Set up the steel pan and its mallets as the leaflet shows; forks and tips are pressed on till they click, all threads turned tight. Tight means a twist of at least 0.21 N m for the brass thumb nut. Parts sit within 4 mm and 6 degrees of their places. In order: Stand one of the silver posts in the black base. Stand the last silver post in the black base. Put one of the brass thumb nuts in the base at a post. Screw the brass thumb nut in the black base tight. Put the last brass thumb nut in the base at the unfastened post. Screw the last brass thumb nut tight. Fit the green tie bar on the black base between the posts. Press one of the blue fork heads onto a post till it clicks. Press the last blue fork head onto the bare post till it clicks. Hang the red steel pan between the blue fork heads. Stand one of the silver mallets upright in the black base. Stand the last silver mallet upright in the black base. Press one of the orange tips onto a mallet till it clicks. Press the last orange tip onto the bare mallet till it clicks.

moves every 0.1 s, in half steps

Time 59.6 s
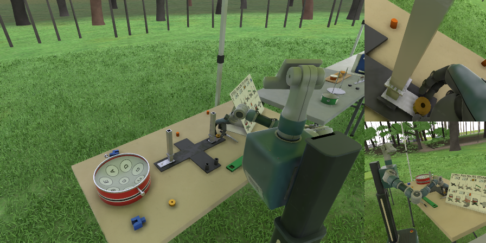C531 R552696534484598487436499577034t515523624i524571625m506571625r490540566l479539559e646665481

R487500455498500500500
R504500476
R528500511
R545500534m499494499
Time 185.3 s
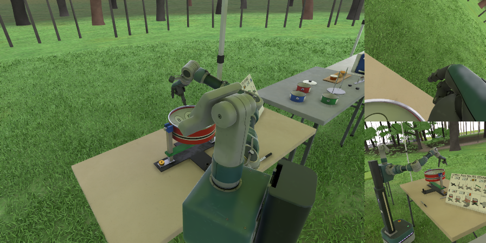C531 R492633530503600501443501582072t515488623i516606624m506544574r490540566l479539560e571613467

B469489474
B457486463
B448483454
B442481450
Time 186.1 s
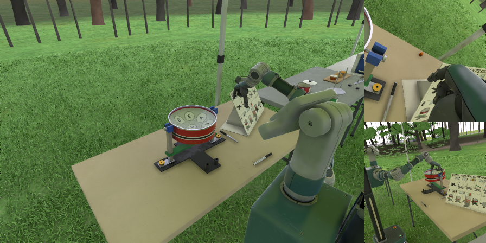C531 R582633520503600501465501594072t515488623i516606624m506544574r490540566l479539560e642613440

B458486464
B470490473
B483494484
hold
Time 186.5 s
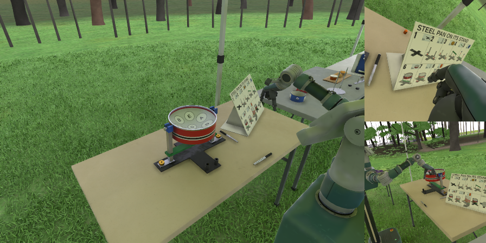C531 R612633511503600501473500596072t515488623i516606624m506544574r490540566l479539560e664612427

hold
hold
hold
hold
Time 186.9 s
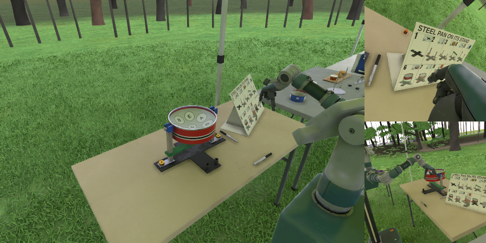C531 R609633513504600500473501596072t515488623i516606624m506544574r490540566l479539560e663612428

hold
hold
hold
hold
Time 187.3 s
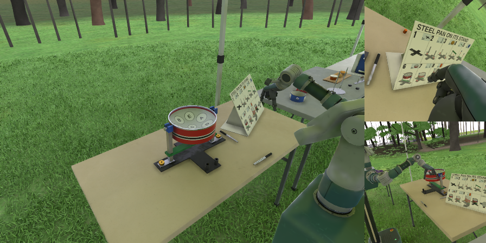C531 R610633512503600500473501596072t515488623i516606624m506544574r490540566l479539560e663613427

hold
R501498496
R501492496500502500500t500507502i499491502
R496460499499512506500t500513502i499485502
R484430504499526512500t500515500i500483497
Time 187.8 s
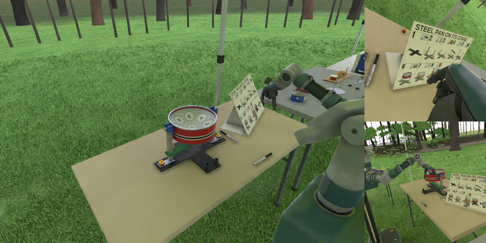C531 R610630512502600500476501597062t515494625i515598625m506544574r490540566l479539560e663612428

R452434519499542518500t500511498i500488493
R419458533500552523500t500508493i500489485
R399482542502556523500t500510487i501489486
R396496544504554524500t501510485i502491490e413466536
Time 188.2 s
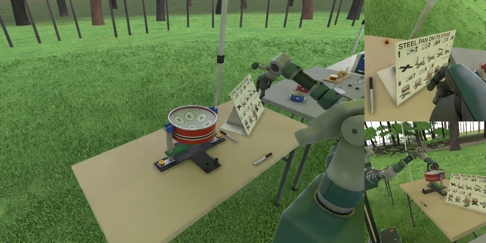C531 R596621519487599501510500599038t515509618i515579612m506544574r490540566l479539560e649604435

R401510541506554524500t501510488i501497496
R413528534509552523500t500505494i500498499
R434568523510548519500t500503498
R460602513510542517500i500498500
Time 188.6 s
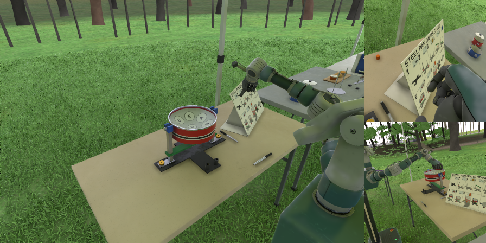C531 R577627528474596513546500589027t516518607i516575608m506544574r490540566l479539560e634603440

R478624505511536515500t500503500i500495499m500500498r500501498l500500498e498544510
R488630499511530513500t500501500i500501500m500499500r500501500l500500499e499546510
R493632496510528511500i500501500m500500501l500499500e496542507
R495632495508528510500m500500501r500500501l500500501
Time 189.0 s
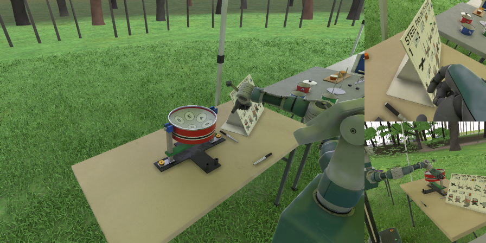C531 R573654529470592526565499576024t516519607i516574607m506543574r490541566l479539559e634612442

R497630495508526510500i500501500
R500630494508524508500
R500622494509520506500e475548510
R500610494507518506500e469544507
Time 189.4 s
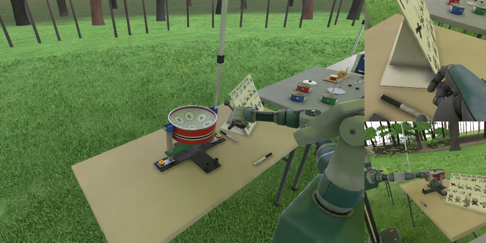C531 R573682529470588537577500563025t516519607i516575608m506544574r490541566l479539560e630622444

R500586494505514503500e470534505
R501566496503508503500
R500534498
R501512496
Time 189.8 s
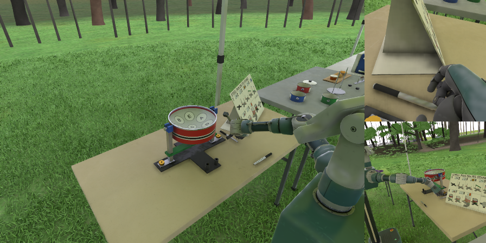C531 R573697529471587541581500558025t516519607i516575608m506544574r490541566l479539560e626628444

hold
hold
hold
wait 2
R500498500
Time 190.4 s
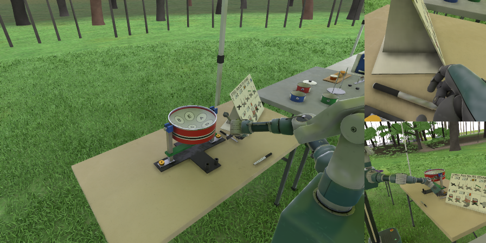C531 R573696529471587541581500558025t516519607i516575608m506544574r490541566l479539560e626628444

hold
hold
hold
R507514506500502500500t501505499i501495500
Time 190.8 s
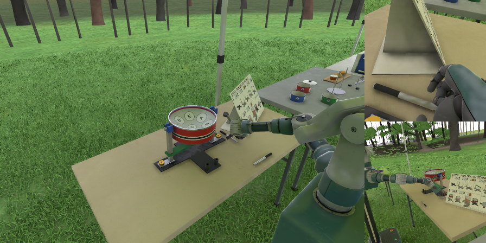C531 R573697530471587541581500558025t516519607i516575608m506544574r490541566l479539560e626628444

R513530516500504500500
R511540513t501504500
R507534506i500495500
R502526500t500501500i500495500
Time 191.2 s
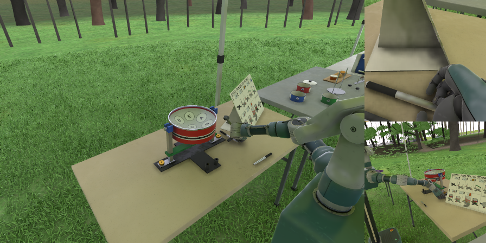C531 R575704533472587541582500557017t517524607i517568608m506544574r490541566l479539560e623632444

R500514498t500502500i500495500
Rt500503500i500495500
R499506496t500504500i500495500
Rt501504500i501495500
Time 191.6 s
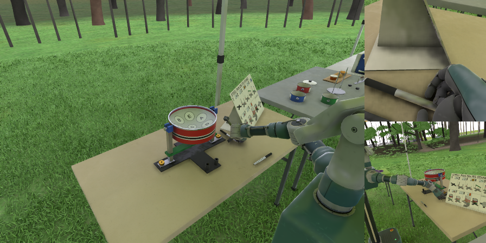C531 R575705533472587541582500557011t517527607i518562608m506544573r490540565l479539560e622633444

Rt501504500i501495500
R499506496500500500500t500503500i500495500
Rt500503500i500495500
Rt500504500i501495500
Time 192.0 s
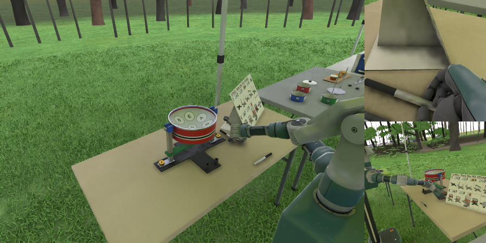C531 R575705533472587541582500557004t518532607i518557608m506543573r490540565l479539560e622633444

Rt500504500i500500499
Rt500500499i500499499
Rt500501498i500497498m500500501l500500499
Rt500503497i501494497m500500498r500500498l500500497
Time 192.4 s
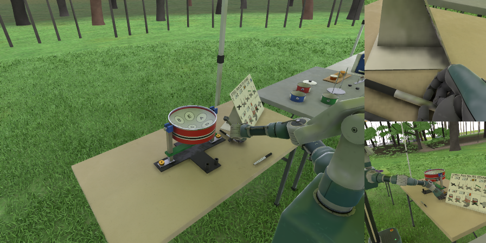C531 R575705533472587541582500557003t517533606i519556608m506543573r490540565l479539559e622633444

Rt500506498i501493497m500500497r500500497l501500497
R499504496t501505498m500500497
R499498496m500500497r500500497l501501498
R499490496m500500497r500500497l501500498
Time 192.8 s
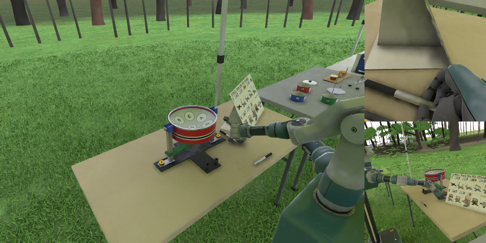C531 R575705533472587541582500557001t518534606i519556608m506544569r490541561l479540556e622633444

R499482498m500500497l500500498
R500468498500500500500t500503498i501496498m500500497r500500497l500500498
R500440498497494497500t500501499i501497499m500500497l500501498e514472501
R500406498493486494500m500501499r499501499e525454500
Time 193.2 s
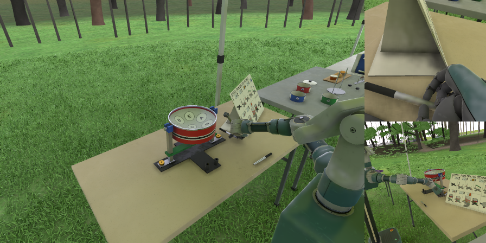C531 R575697533472588539581500559001t518534606i519556608m506544565r491540558l479540553e624630444

R500376500490478491500r499502500l500501500e529446499
R500360502486472488500e524444496
R500356502485466484500m500500501r500501501e516446496
R498354501486464482500e505446495
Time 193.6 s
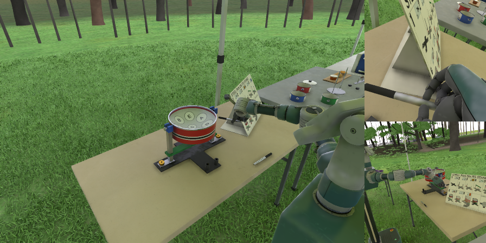C531 R575668533473593524566500575001t518534606i519556608m506544566r490542559l478541553e630618444

R496356499486464482500e493446496
R493354496486462480500e481444495
R490356491489458477500e469446498
R485358486490456475500e460444496
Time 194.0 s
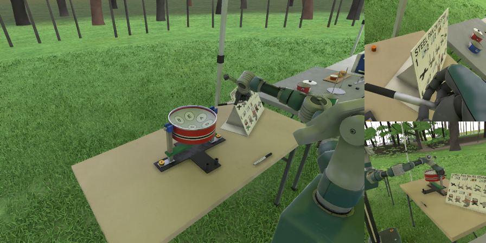C531 R574639532483598509542499591001t518534606i519556608m506544566r490542559l478541553e628606442

R477366476491452471500e452442494
R470374465492448467500e449442489
R459396448495444464500t500502499i500496498
R451422434497440462500t500501499
